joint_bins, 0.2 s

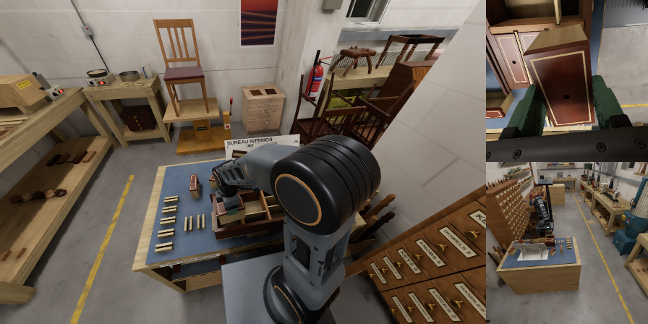R joints -24 7 130 -1 43 108, 362 135 993, 0 -1 -100, -99 -11 0, 56. Torso joints 531. Base. Head -11 44. Camera 20 151 1562, 70 -14 -70, -19 -98 0

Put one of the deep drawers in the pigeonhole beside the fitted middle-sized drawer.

122 137 131 129 115 150 124 128 128 128 128 128 128
